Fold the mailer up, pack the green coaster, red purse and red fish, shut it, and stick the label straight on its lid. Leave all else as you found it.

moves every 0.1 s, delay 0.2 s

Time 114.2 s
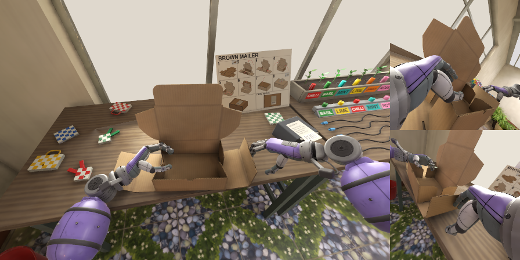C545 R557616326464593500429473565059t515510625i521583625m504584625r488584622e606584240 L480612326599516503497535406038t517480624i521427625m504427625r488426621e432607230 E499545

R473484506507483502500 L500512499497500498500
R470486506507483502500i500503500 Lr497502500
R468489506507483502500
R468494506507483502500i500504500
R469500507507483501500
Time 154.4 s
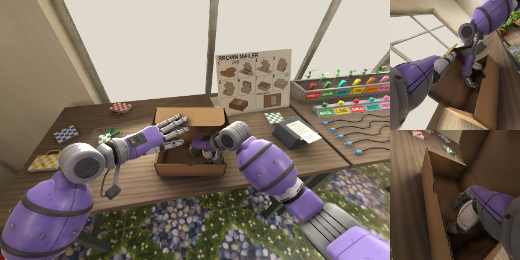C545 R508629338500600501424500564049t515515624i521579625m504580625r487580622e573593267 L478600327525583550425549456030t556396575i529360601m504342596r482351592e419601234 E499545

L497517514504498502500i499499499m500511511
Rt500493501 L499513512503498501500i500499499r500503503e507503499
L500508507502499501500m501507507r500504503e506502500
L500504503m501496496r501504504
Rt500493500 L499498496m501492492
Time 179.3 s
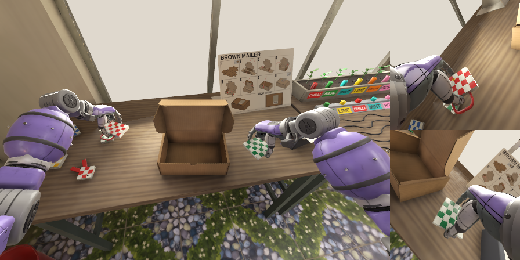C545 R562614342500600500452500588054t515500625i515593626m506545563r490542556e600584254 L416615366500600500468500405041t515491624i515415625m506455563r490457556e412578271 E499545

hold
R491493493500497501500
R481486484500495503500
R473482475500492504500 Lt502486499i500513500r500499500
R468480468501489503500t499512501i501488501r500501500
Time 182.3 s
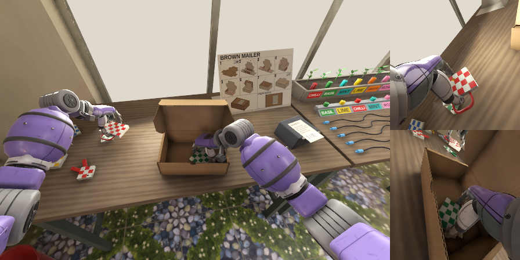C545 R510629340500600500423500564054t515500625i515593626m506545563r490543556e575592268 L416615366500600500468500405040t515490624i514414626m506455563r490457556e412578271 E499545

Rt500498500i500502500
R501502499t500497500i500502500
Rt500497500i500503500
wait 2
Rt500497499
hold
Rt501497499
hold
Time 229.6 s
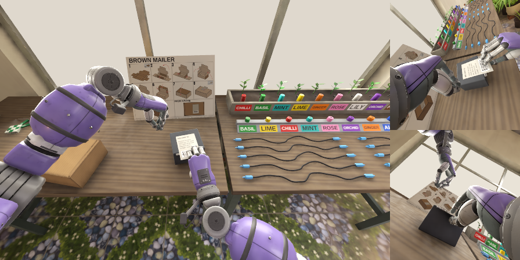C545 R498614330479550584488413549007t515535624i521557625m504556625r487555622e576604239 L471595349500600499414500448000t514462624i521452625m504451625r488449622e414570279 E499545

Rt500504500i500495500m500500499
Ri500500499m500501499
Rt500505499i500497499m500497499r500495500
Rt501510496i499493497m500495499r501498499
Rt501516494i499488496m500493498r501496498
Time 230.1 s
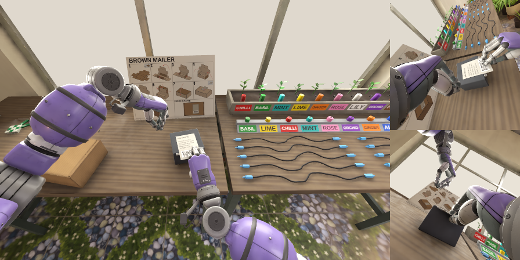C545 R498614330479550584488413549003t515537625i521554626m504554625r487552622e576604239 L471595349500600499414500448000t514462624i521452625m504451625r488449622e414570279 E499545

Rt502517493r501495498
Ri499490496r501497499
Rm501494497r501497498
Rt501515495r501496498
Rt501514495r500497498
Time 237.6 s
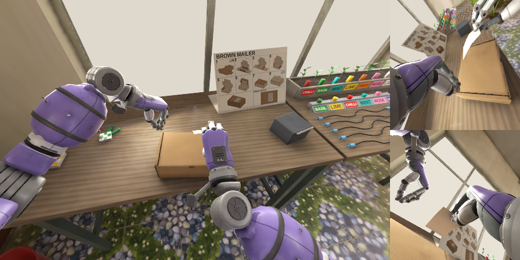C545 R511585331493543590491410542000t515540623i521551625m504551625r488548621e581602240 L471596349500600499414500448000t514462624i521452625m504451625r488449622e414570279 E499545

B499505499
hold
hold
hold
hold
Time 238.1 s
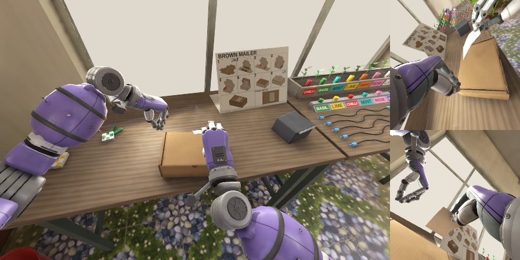C545 R511585331493543590491410542000t515540623i521551625m504551625r488548621e581602240 L471596349500600499414500448000t514462624i521452625m504451625r488449622e414570279 E499545

hold
R492509503498502499500
R485518506496505498500
R480522507495506498500
R481522506495505498500
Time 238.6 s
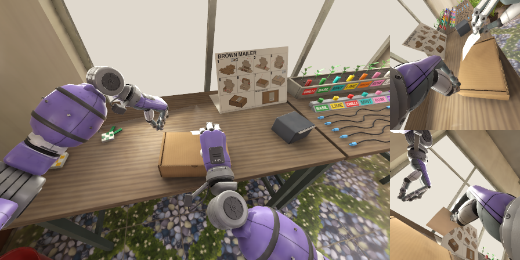C545 R508589332497545589491411545000t515540623i521551625m504551625r488548621e576604240 L471596349500600499414500448000t514462624i521452625m504451625r488449622e414570279 E499545

R489519501496503499500
R497517496
R500516494e504500495
R500516494
R500516495
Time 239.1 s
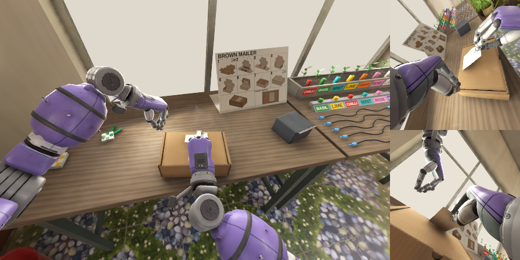C545 R503599332502550587492414550000t515540623i521551625m504551625r488548621e569606239 L471596349500600500414500448000t514462624i521452625m504451625r488449622e414570279 E499545

R500515495
R501508497t502510496i499490495m501494496
hold
R500500500
hold
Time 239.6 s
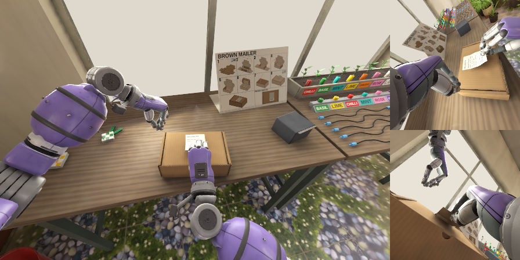C545 R503605330502550587492414550000t516540623i521550625m504550624r488548621e569606237 L471596349500600499414500448000t514462624i521452625m504451625r488449622e414570279 E499545

R500501499
R500500497
R500500495
R500500494
R500500494
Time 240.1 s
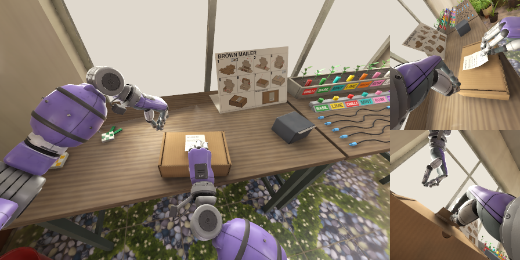C545 R503605329502550586492414550000t516539623i521550625m505550624r488548621e570606236 L471596349500600499414500448000t514462624i521452625m504451625r488449622e414570279 E499545

hold
R500500499
hold
hold
L508501500
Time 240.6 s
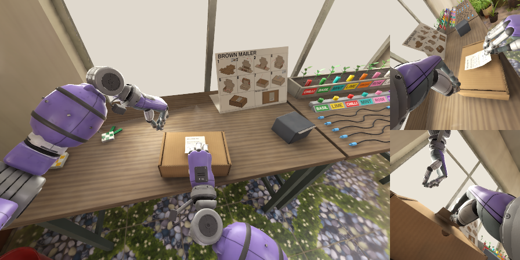C545 R503605328502550587492414550000t516539623i521550625m505550624r488548621e570606235 L471596349500600499414500448000t514462624i521452625m504451625r488449622e414570279 E499545

L517503500
L526505501
L531506501
L534507501
L534507500
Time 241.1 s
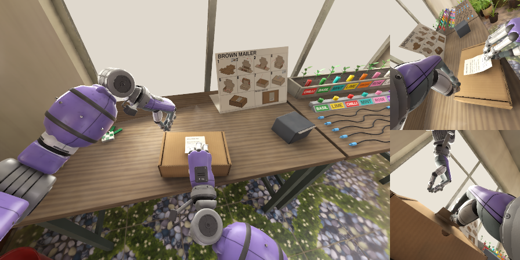C545 R503605328502550587492414550000t516539623i521550625m505550624r488548621e570606235 L481598349500600499414499448000t514462624i521452625m504451625r488449622e419572281 E499545

L533509498501499500500
L532512497
L529516494
L526520492
L515520494
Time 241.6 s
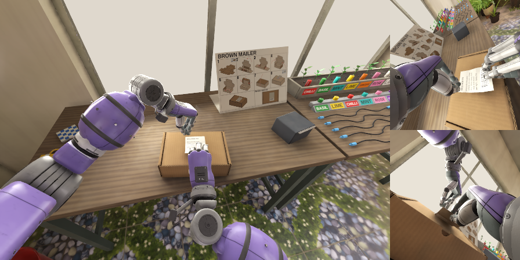C545 R503605328502550587492414550000t516539623i521550625m505550624r488548621e570606235 L498603348500600500415500447000t514462624i521452625m504451625r488449622e430575284 E499545

L504518498
L500516500
L500513501
L500510503t501492497i500501499m500501499
L499510505t502481493i499507496m501504498
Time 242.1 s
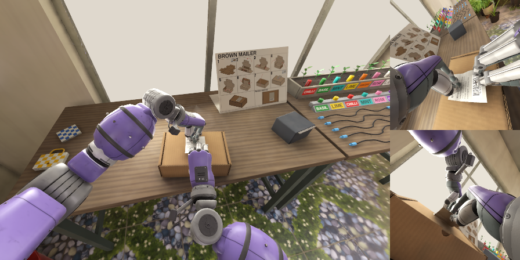C545 R503605328502550587492414550000t516539623i521550625m505550624r488548621e570606236 L502611347500600500415500448000t514462624i521452625m504451625r488449622e432579283 E499545

L499510508t503471487i499512493m501506496
Rt501512496m500496498 L499510510
L498510510i501513493m500504498
L497510509
hold
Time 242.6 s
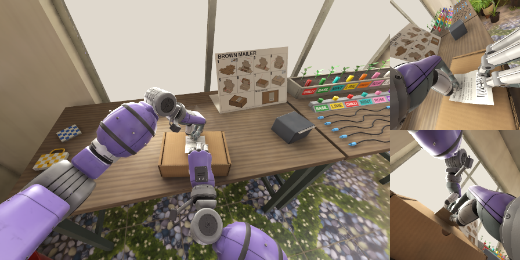C545 R503605328502550587492414550000t516539624i522550625m504550624r488548621e570606236 L502611350500600500415500448000t514459623i517451624m505454623r488449622e434578284 E499545

Lt505473488i502514494
L497510499
L498510495
R500500500 L500510489
L500510487
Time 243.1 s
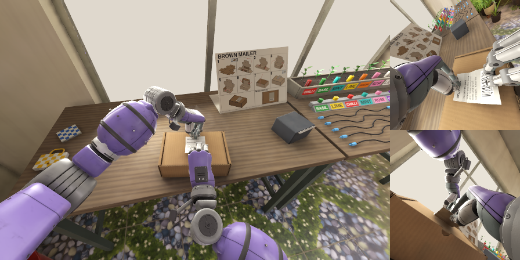C545 R503605328502550587492414550000t516539623i522550625m504550624r488548621e570606235 L502611351501600501415501447000t514457623i523452625m504453624r488449622e434578284 E499545

L499510488
L499510489
L498510492
hold
L498510496
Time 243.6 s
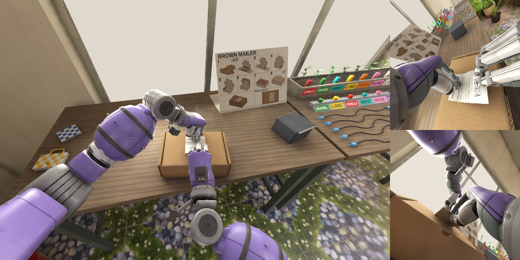C545 R503605328502550587492414550000t516539624i522550625m504550624r488548621e570606235 L502611347501600502415502447000t514456623i523452625m504453624r488449622e432579282 E499545

Lt504477489
hold
hold
R500499500t501506498i499495498m500498499
R500497500t500499500i500499500m500499500 Lt502484493i497509496m500503498
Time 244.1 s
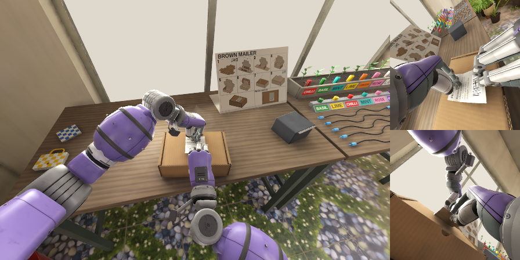C545 R503605328502550587492414550000t516539624i522550625m504550624r488548621e570606235 L502611346501600501415502447000t514456623i523452625m504452624r488449622e432579282 E499545

Ri500501500m500501500r500501500 Lt501493497i498504499m499500500
Rt500499500i500502500m500502500r500502500 Lt501494497
R500499498t500499500i500503500m500503500r500503500 Lt503483492i498510495m501504498
R500499496t500498500i500503500m500504500r500504500 Lt504476488i498514493m501506497
R500499495t499492500i500511501m500511501r500513501 Lt505475489
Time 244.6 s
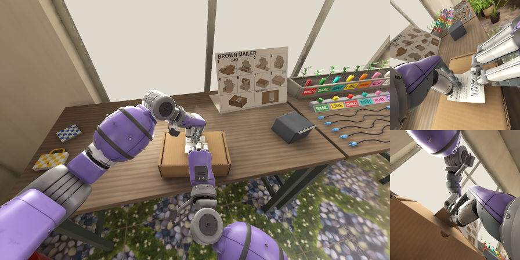C545 R503604328502550587492414550001t516536624i521552625m504552624r488550621e570606235 L502611346501600501415501448000t514458623i522452625m504452624r488449622e432579282 E499545

R500499494t498491499m500511501 L497509499t505476489
R499499494t498493499i500508500r500509500
R499499494t498496499r499505500
R499499493
R499499493t499500499
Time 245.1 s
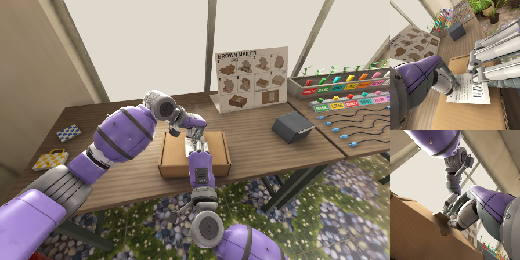C545 R503604326502550587492414550025t515524625i521563625m504564625r488564621e570606234 L503611345501600500415501448000t511458623i518452624m503452624r488449622e432579282 E499545

R499499492t499502499
R501500496t500504500
R501501498t501505500
R500501498
R500501497
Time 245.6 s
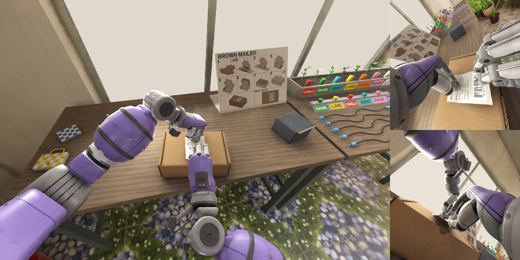C545 R503604323502550587492414550022t515527624i521564625m504564625r487565621e571607232 L503611346501600501415501448000t511457623i518452624m503452624r488449622e432579282 E499545

R500500497
R500500497
R500501497
R500501498
hold
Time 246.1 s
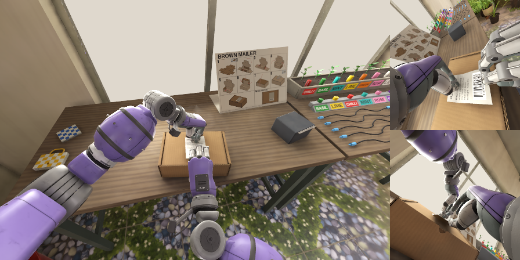C545 R503604321502550587492414550020t515529624i521564625m504564625r487565621e571607231 L503611346501600501415501448000t511457623i518452624m503452624r488449622e432579282 E499545

hold
hold
R506500497495500501500
R513499494489500502500e512497494
R523499496487500502500e519494496
R529499502487501502500e524492499
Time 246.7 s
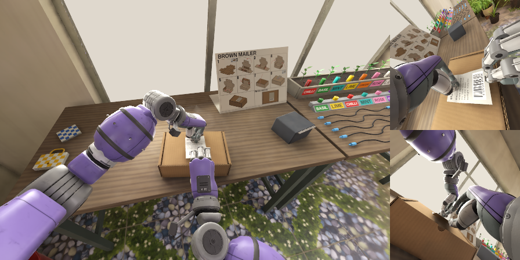C545 R506604319501556583493418556020t515529624i521564625m504564625r487565621e574606229 L503611346501600501415501448000t511457623i518452624m503452624r488449622e432579282 E499545

R531501509487501502500
R526502517487500502500
R516504526487500502500
R507507530488501502500
R501511520492501502500
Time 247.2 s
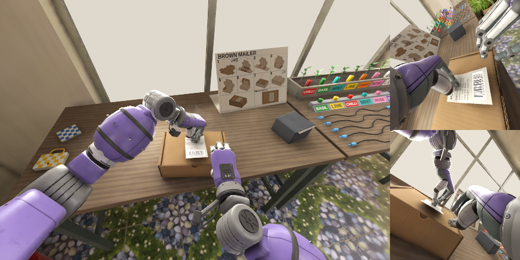C545 R519605325499574567496433574020t515529624i521564625m504564625r487565621e583602234 L502611346501600501415501448000t511457623i518452624m503452624r488449622e432579282 E499545

R500513507497500501500 L497509500
R500512501e502499499 L498509495
R500510501 L500510490
Rt500497501 L501510487i502515493
Rt499494502 L500510486
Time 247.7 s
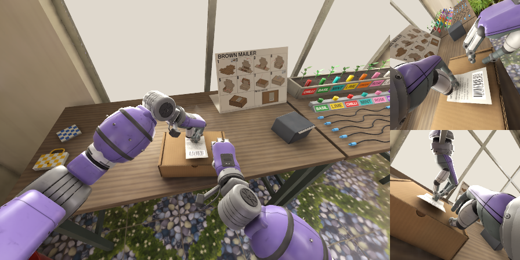C545 R520610329498578562498438578016t515534622i521564625m504564625r487565621e583602237 L503611344501600501415501447000t511457623i517451625m503452624r488449622e431580281 E499545

Rt499492503 L500510485
Rt499491503 L499510486
Rt499489503 L499510487
Rt499487503 L499509487
Rt499486503 L499509487t504485494i499511495m501504498
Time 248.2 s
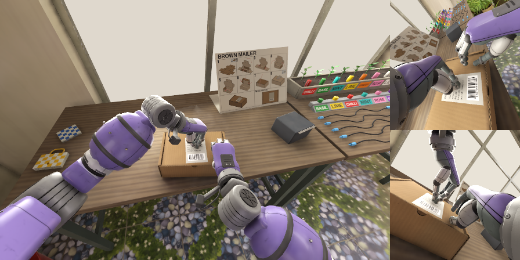C545 R520610329498579562498438578014t515535623i521564625m504564625r487565621e583602237 L503611339501600502415502447000t513455622i521451625m503452624r488449622e429582278 E499545

Rt499485503 L499509487t503494497i500505498m501501499
Rt499484503 L499509487t502502500i501500500m500498501
Rt499484503 L499509487
Rt499483503 L499509488t501501500
Rt498482503 L499509488t502495498i500502499m500501500
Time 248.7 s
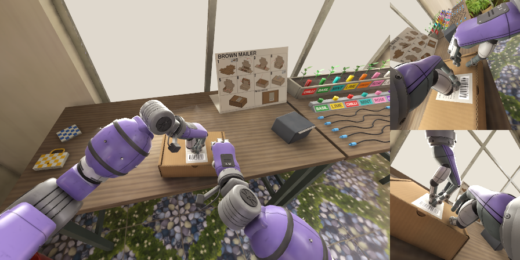C545 R520610329498578562498438578015t516534623i521564625m504564625r487565621e583602237 L503611333501600502415501447000t513458623i522451625m503451624r488449622e427584276 E499545

Rt498481503 L499509488t503484494i499508497m501503499
Rt498480503 L499509489t504475489i498513494m501506497
Rt498480503 L499509491i498513494
Rt498479503 L499509492
L498508493t506479490i499514493
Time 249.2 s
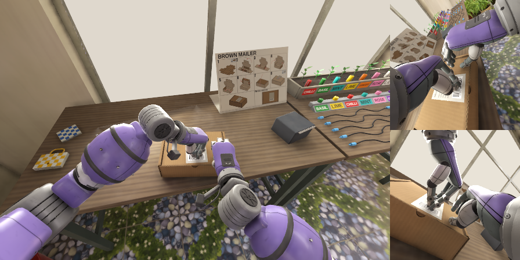C545 R520609329498578562498438578016t515533624i521564625m504564625r487565621e583602238 L503611328501600502415501447000t512455622i520452625m503451624r488449622e426585274 E499545

Rt498478502 L498509496
Rt498477502 Lm502508496
Rt498477502
Rt498476502 Lt505483492i500512495m501506498
Lt503491496i500507497m500503499
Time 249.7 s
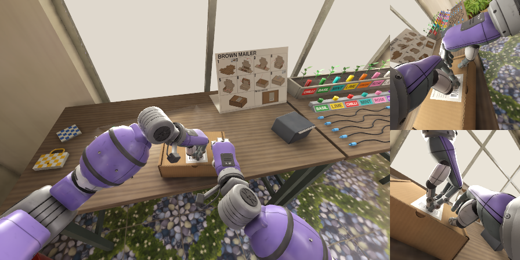C545 R520609330498578562498438578017t515532624i521564625m504564625r487565621e583602238 L503611327501600502415501447000t512454622i520451625m504450624r488449622e425585273 E499545

Rt498475501 L499508497t502500499i499500500m499500500
Lt501505501i498496501m500499501
Rt497474501 L498507499i500497501
R500502499t497474502 L498502500t501503500
R502495499498500499500t497470501i500505500m500505500r500504500 L497496499m499499501
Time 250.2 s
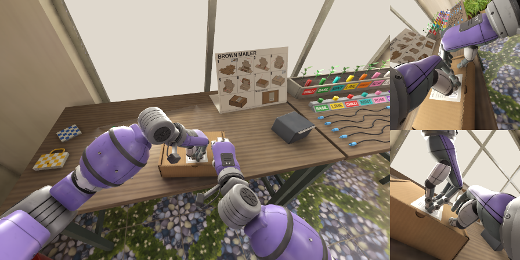C545 R520609330498578563498437578018t516531623i521564625m504564625r487565621e583602238 L503611326500600501415501448000t513456622i522452624m503450624r488449622e425585273 E499545

R510484502495497498500t498465499i500511500m500511500r500510500 L494486500499498500500
R519475505492493496500t498468497i500511500m500511500r500510500 L490478501501496499500t501503501i501499501
R526477507489491495500t499483498 L483480503502494499500t501508502i501494502m499494501r499494501
R530485507488489495500t501513501e542463521 L477486503502492500500t500518502i501483502m500484501r499486501
R531490508487489495500t502522502 L473491504502491500500t500523501i500479500m500477501r500475501
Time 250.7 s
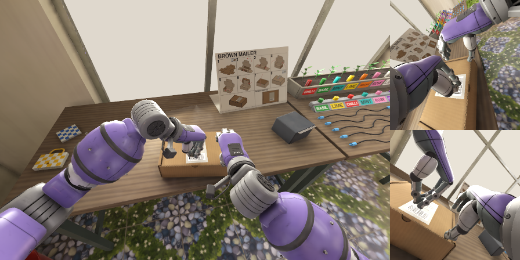C545 R526600331497584553489447584067t513494623i522575625m504575625r487575621e591595244 L499604326501600502418502443000t514460622i523448626m502448625r487448622e422583273 E499545

R531491508486489495500t501520500 L472493504502491499500t501518501i500481500m501486500r501481499
R530492507486489495500 L473495503502491499500i498488499m501489500
R531492508487489495500t500504500 L472495503503490499500m501495499r500497499
R528493507488490495500 L473495503503490500500e480494488
R525493506489491496500 L472495504503490500500t500499500
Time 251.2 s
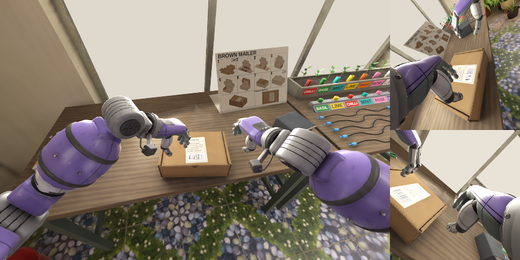C545 R543596334497595531467470589044t515517624i522576625m504576625r487576621e611573251 L485600329502600506429506430044t514483624i522424626m503425626r488424622e412582267 E499545

R518495505491493497500 L473495504502491499500t501499500i499501499m501500500
R513497504494495498500 L473495504502491499500
R507499501496497499500 L473494504503491499500
L472495503503490500500
L473495503502490500500
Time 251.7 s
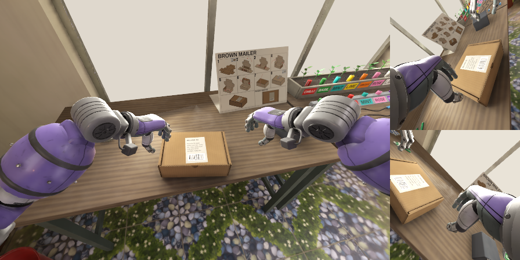C545 R553593336500598517455484588044t515517624i522576625m504576625r487576621e615563254 L470597331501599512442510419043t515483624i521425625m504424625r487424622e403578260 E499545

L473495503502491499500
L475495504502492499500
L478496503502492500500
L483497502502494500500
L488498501501496500500
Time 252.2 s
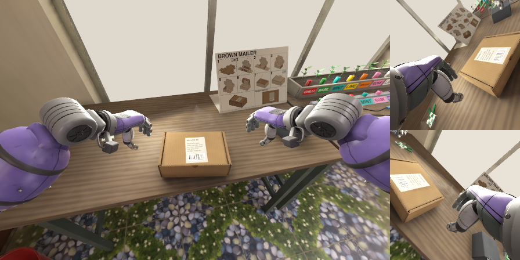C545 R553593336500599517455485588044t515517624i522576625m504576625r487576621e615563254 L456594333500599516457514411043t515483624i521425625m504424625r487424622e396575253 E499545

L494499501501498500500
hold
hold
hold
hold
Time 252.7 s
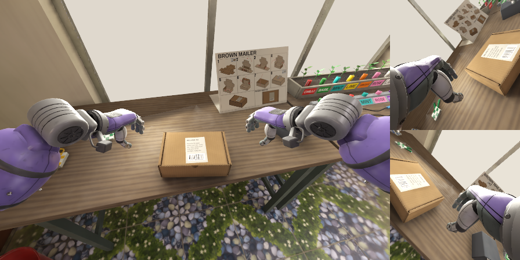C545 R553593336500599517455485588044t515518624i522576625m504576625r487576621e615563254 L453593333500598518460516410043t515483624i521425625m504424625r487424622e395574251 E499545

hold
L500501500
hold
hold
hold
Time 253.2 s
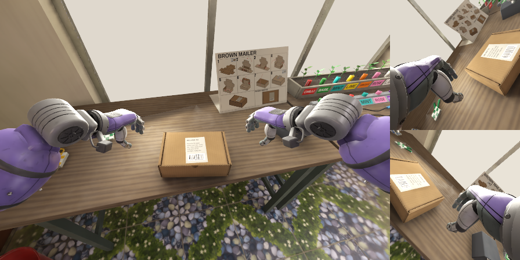C545 R553593336500599517455485588044t515517624i522576625m504576625r487576621e615563254 L453593333499598518460516410043t515483624i521425625m504424625r487424622e395575251 E499545

hold
